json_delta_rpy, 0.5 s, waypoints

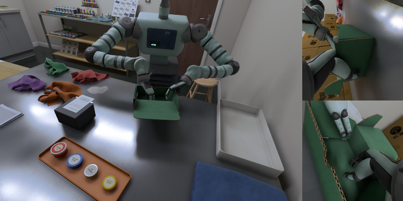R 477 -41 15, 0 0 -100, 87 50 0, 26, tips 13 21 105, 18 59 106, 3 59 105. L 486 89 37, 71 -3 -71, -5 99 -9, 27, tips 13 -23 104, 17 -66 106, 3 -60 105. Base. Camera 1133 -25 509, -80 -1 -59, -6 100 7

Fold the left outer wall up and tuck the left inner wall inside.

{"right": {"position": {"x": 0.8, "y": -1.7, "z": -12.9}, "rotation": {"roll": -0.1, "pitch": -0.1, "yaw": 0.4}, "grip": 0.38, "thumb": {"thumb_x": -5.0, "thumb_y": -3.5, "thumb_z": 0.5}, "index": {"index_x": 1.1, "index_y": 2.1, "index_z": 0.8}, "middle": {"middle_x": -0.3, "middle_y": -1.2, "middle_z": 0.8}}, "left": {"position": {"x": 1.1, "y": 4.5, "z": -8.6}, "rotation": {"roll": 0.2, "pitch": -2.2, "yaw": 0.3}, "grip": 0.07, "thumb": {"thumb_x": 0.9, "thumb_y": -11.4, "thumb_z": -2.6}, "index": {"index_x": 0.0, "index_y": 10.0, "index_z": -1.4}, "middle": {"middle_x": 0.8, "middle_y": 8.2, "middle_z": -1.1}}, "base": {"forward": 0.0, "left": -0.2, "turn_left": 0.0}}
